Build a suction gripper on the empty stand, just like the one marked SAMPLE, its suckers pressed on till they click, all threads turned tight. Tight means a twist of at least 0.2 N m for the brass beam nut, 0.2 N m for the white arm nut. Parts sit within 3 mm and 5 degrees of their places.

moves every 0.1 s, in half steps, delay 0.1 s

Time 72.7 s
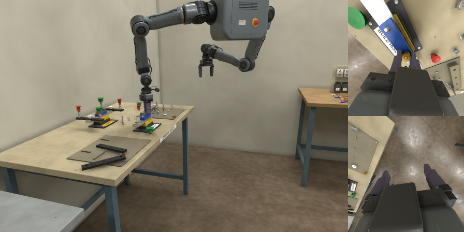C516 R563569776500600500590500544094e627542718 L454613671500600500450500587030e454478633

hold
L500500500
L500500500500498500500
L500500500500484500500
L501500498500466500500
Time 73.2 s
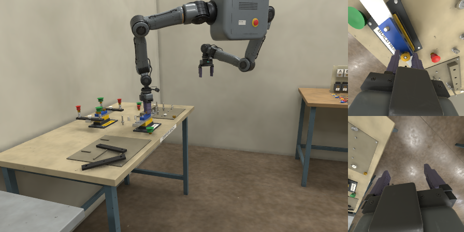C516 R563569776500600500590500544094e627542718 L454613671500600500448500586035e454478633

L501500498500436500500
L500500500500410500500
L499500502500398500500e500500500
L500500500500396500500
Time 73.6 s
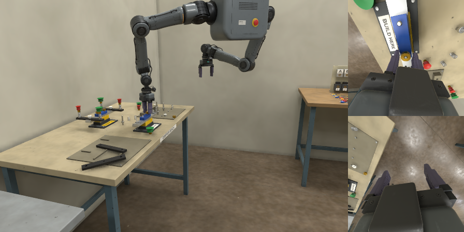C516 R563569776500600500590500544094e627542718 L454613671500600500412500547035e454478632

L500500500500396500500
L499500497500396500500
L500500500500396500500
L500500500502396501500
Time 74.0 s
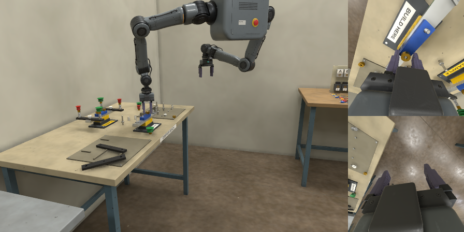C516 R563569776500600500590500544094e627542718 L454613671500600500408500460035e455479631

L499500502502396501500
L500500500500396500500
L500500500500396500500e500500500
L500500500500396500500
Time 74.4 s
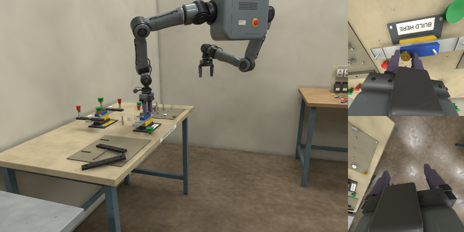C516 R563569776500600500590500544094e627542718 L454613671500600500455500411035e455480630

L501500503500396500500
L500500500500396500500
L500500500500396500500
L501500498500396500500
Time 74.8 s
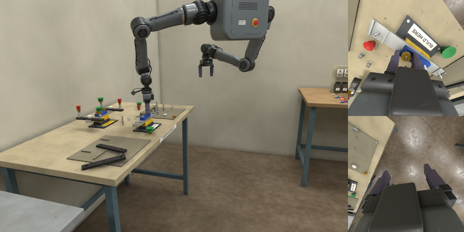C516 R563569776500600500590500544094e627542718 L454613671500600500541500409035e456481629

L500500500500396500500
L500500500500396500500
L498500499500398500500e500498500
L498500499500396500500
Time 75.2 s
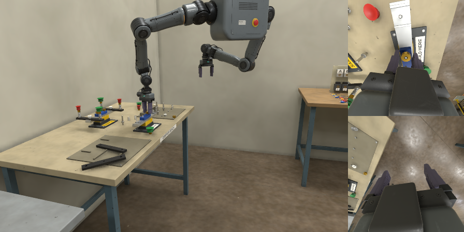C516 R563569776500600500590500544094e627542718 L454613671500600500590500457035e456481628

L499500502502396501500
L503500499500396500500
L501500498501396498500
L499500502500396500500
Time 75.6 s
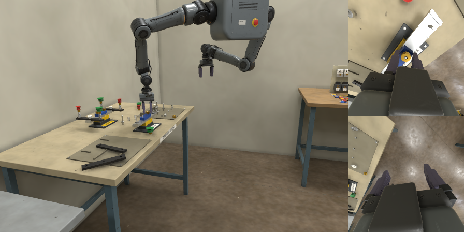C516 R563569776500600500590500544094e627542718 L454613671500600500594500534035e456482627

L500500500500396500500
L500500500502402501500
L498500499500424500500e499498502
L500500500500448500500
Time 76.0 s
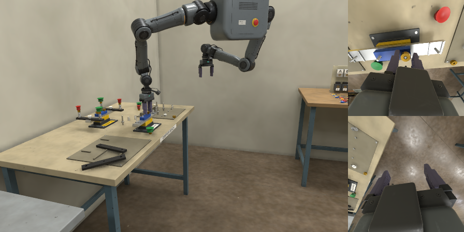C516 R563569776500600500590500544094e627542718 L454613671500600500546500589035e457483627

L501498503500474500500
L501500498500492500500
hold
hold
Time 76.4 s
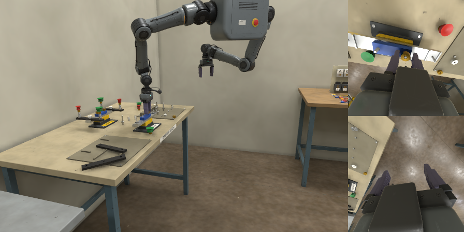C516 R563569776500600500590500544094e627542718 L454613671500600500530500595035e457483627

L500500500500500500475
hold
hold
hold
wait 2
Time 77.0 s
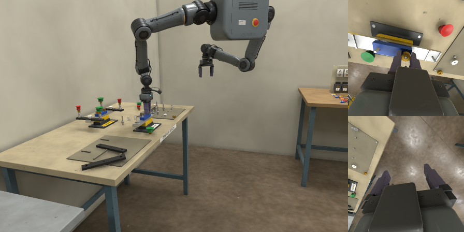C516 R563569776500600500590500544094e627542718 L454613671500600500530500595025e457483627

L500500500500504500500
L500500500500516500500
L500502500500534500500
L500502500500564500500
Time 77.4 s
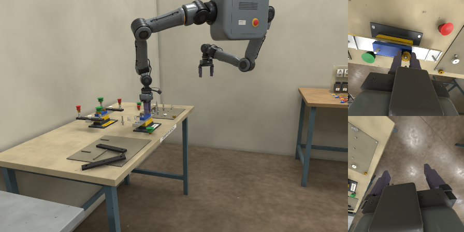C516 R563569776500600500590500544094e627542718 L454613671500600500538500592025e456482627

L500502500500590500500
L500502500500602500500
L500502500500604500500
L500502500500606500500
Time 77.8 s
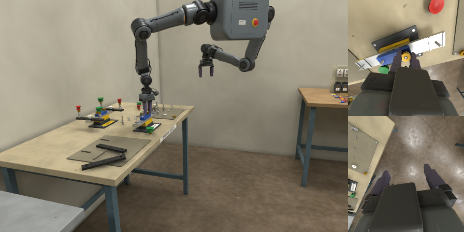C516 R563569776500600500590500544094e627542718 L454613671500600500587500548025e456482627

L500502500500606500500e496496509
L500502500500604500500
L500502500499604502500
L500502500499604502500
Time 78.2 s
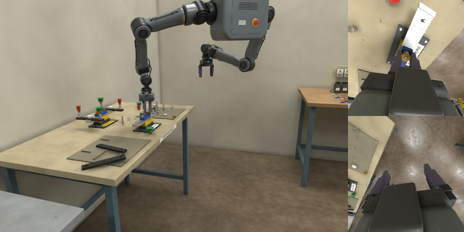C516 R563569776500600500590500544094e627542718 L454613671500600500596500472025e456481628

L500502500500604500500
L500502500500604500500
L500502500499604502500
L500500500499604502500e496494509
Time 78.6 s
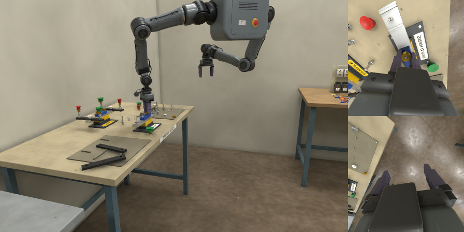C516 R563569776500600500590500544094e627542718 L454613671500600500547500412025e456481629

L500500500500604500500
L499500502500604500500
L499500502500604500500
L499500502500604500500
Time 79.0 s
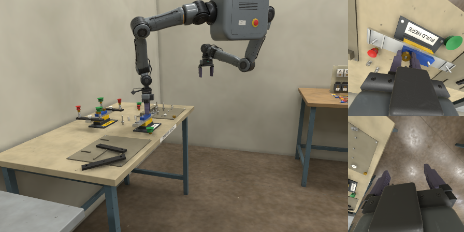C516 R563569776500600500590500544094e627542718 L454613671500600500470500405025e455480630

L500500500500606500500
L499500502499604502500
L499500502499604502500e497494512
L499500502500604500500
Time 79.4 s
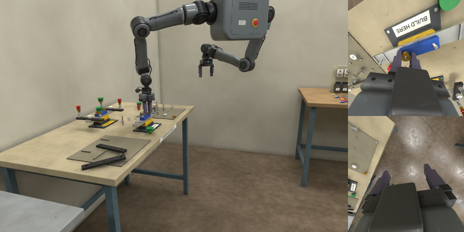C516 R563569776500600500590500544094e627542718 L454613671500600500411500454025e455479631

L499500502500604500500
L499500502499604502500
L499500502499604502500
L499500502500604500500
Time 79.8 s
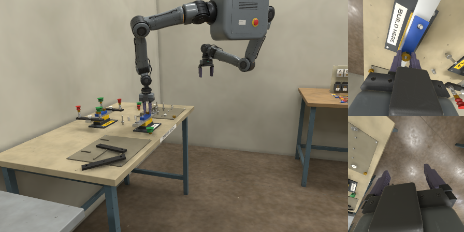C516 R563569776500600500590500544094e627542718 L454613671500600500405500532025e454479633

L499500502500600500500
L499500502500578500500
L500500500500552500510e497494508
L500500500500526500500
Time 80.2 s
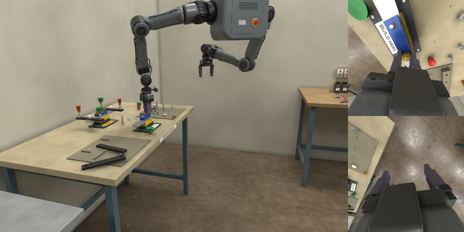C516 R563569776500600500590500544094e627542718 L454613671500600500444500583025e454478634

hold
hold
L500500500500498500500
L500500500500484500500
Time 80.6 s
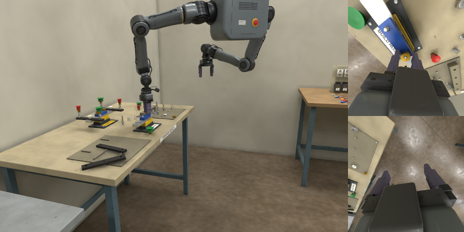C516 R563569776500600500590500544094e627542718 L454613671500600500450500587035e454478634

L500500500500466500500
L501500498500436500500
L500500500500408500500
L500500500500398500500
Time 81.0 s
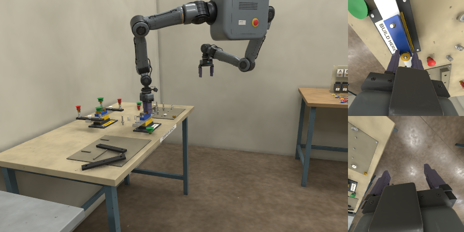C516 R563569776500600500590500544094e627542718 L454613671500600500422500563035e454478633

L500500500500396500500
L498500499500396500500
L498500499500396500500
L500500500500396500500e500500500
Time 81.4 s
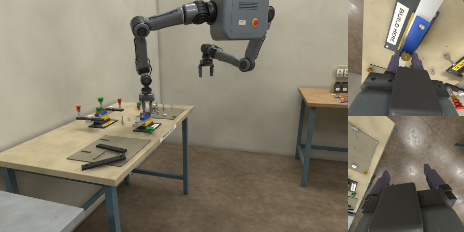C516 R563569776500600500590500544094e627542718 L454613671500600500401500489035e455480631

L500500500502396501500
L501500503502396501500
L501500498500396500500
L500500500500396500500
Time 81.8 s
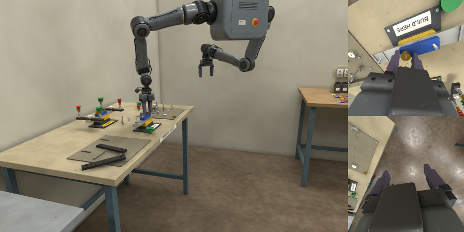C516 R563569776500600500590500544094e627542718 L454613671500600500438500421035e455480630

L500500500500396500500
L500500500500396500500
L500500500500396500500
L500500500500396500500
